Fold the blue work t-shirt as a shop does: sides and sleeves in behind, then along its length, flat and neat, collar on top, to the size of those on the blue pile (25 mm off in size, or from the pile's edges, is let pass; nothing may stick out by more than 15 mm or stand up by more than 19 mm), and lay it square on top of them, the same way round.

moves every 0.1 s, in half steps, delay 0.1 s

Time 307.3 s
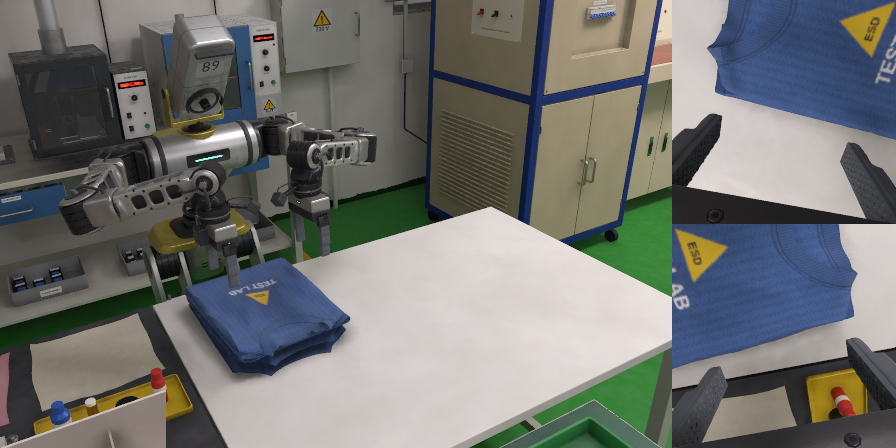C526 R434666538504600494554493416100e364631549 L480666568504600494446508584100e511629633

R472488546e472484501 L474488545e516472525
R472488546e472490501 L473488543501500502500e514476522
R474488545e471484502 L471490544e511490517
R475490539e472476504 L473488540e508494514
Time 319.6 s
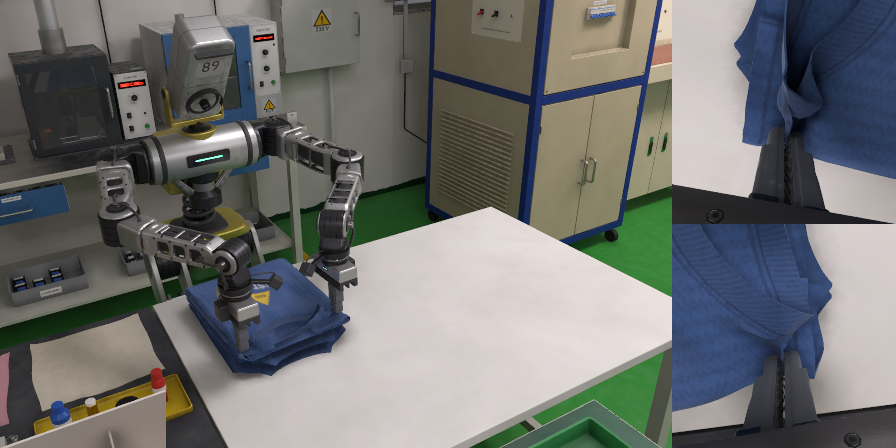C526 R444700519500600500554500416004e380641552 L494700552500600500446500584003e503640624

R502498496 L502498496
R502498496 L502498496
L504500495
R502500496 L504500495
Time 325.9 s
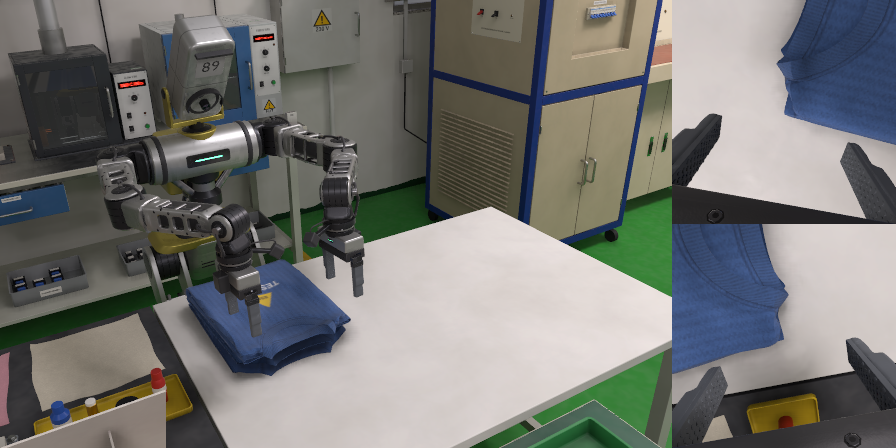C526 R448679513504600494554493416100e385632554 L499680545504600494446507584100e499631620

R493488511498500501500e480488494 L493488511e512486511
R484474524 L485474526
R477464535 L480464536498500501500
R476464541 L476464541
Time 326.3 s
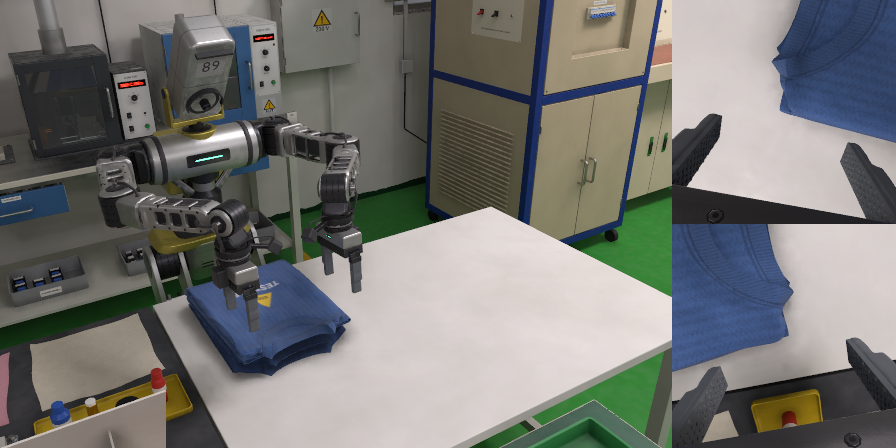C526 R446676516504600493554492416100e379629552 L496676548504600494446507584100e503628624

R471466548 L471462548501500502500
R467466556 L465464557
R462468561e442482494 L462468561
R462472564e447484495 L461474562e526486534
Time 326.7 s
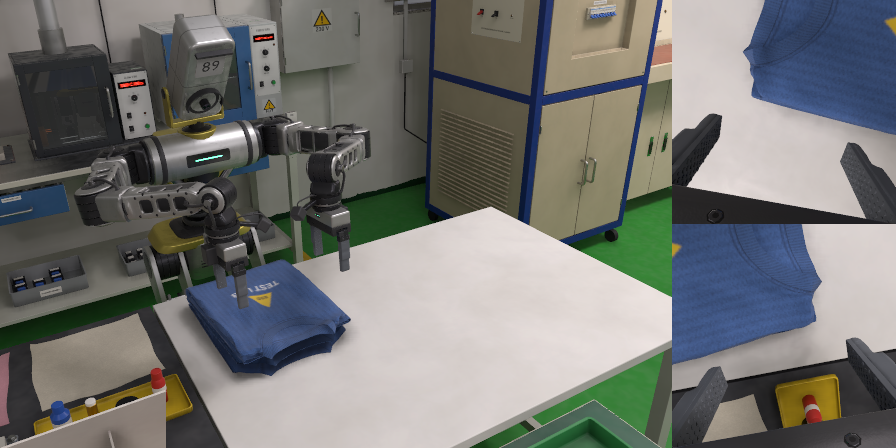C526 R440669525504600493554492416100e370627550 L491669558504600494446507584100e508625630

R464480560 L464480560e524484535
R467484553 L468484555
R470490547 L470488547
R475494539 L475492539
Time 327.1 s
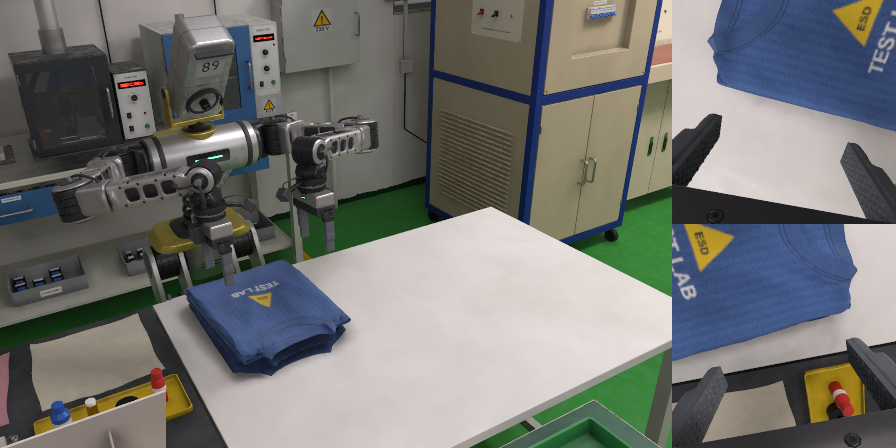C526 R431664539504600493554492416100e358625549 L482664571504600494446507584100e514622638

R486496523 L486498523
R496498509
L500500500
hold
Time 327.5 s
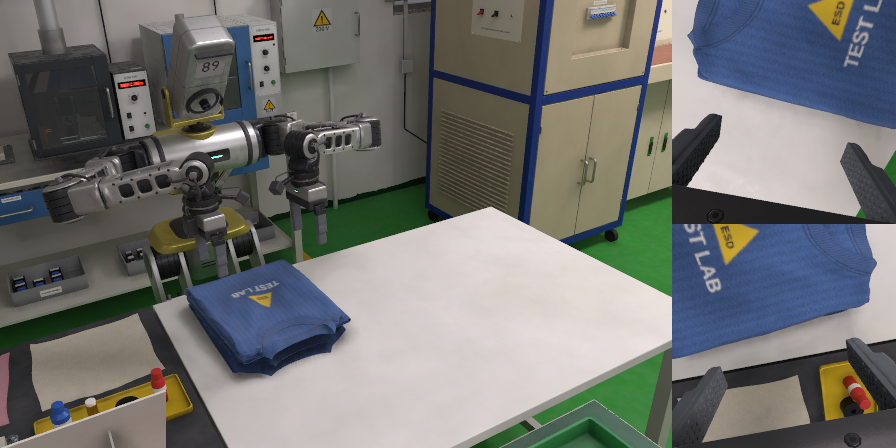C526 R429664543504600494554492416100e356625549 L480663575504600494446507584100e515622639

hold
hold
R489498516 L489498516
R479496534 L477496535
R470492550 L470492550
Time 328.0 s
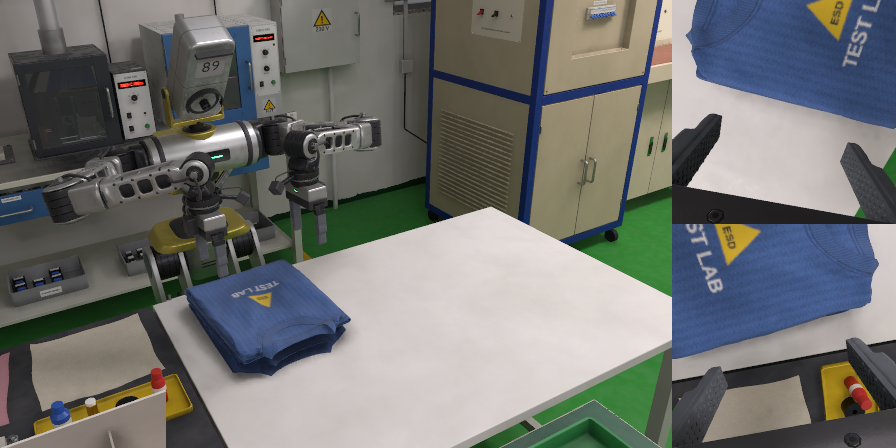C526 R428664544504600494554493416100e356625549 L479663577503600494446507584100e515622639

R465492557 L465492557
R458492566e465492505 L458492566
R456490570e464488506 L456492570
R458490569e468490506 L458492569
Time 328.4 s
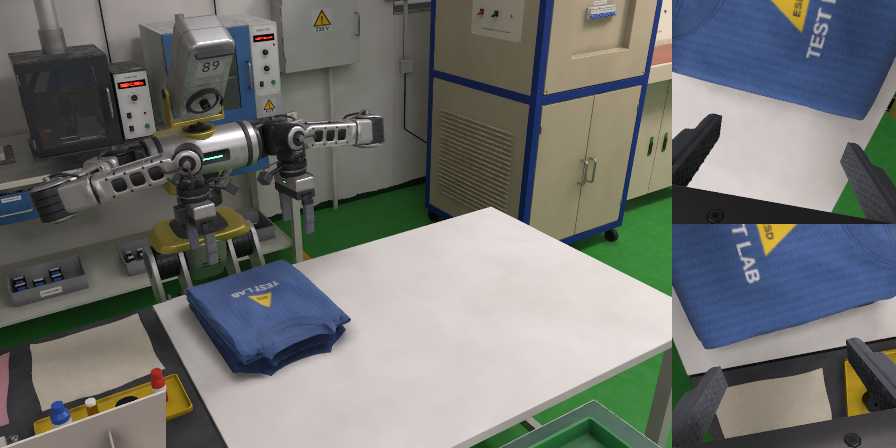C526 R419662558504600493554492416100e347623550 L470661590504600494446507584100e518621644

R461492562e475492506 L461494562
R467494553 L467494553
R474496542503500501500 L474494542
R486498523 L484496524
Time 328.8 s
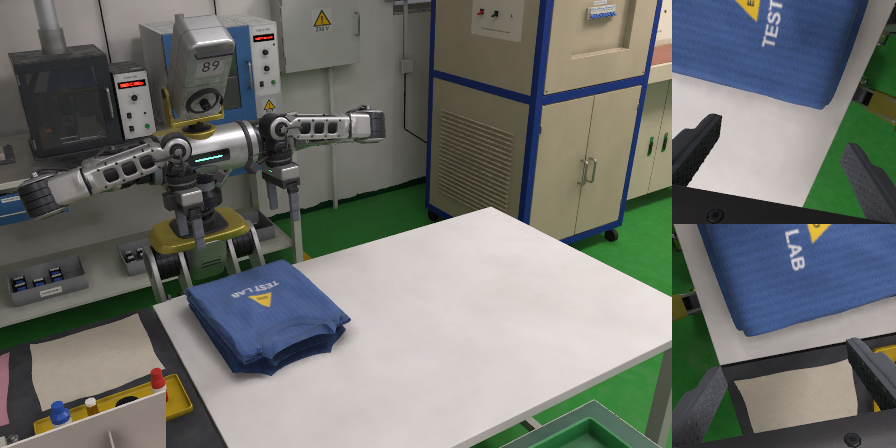C526 R412660569504600493554492416100e343622551 L462660602504600494446507584100e518619646

R495498508
hold
hold
R505518490
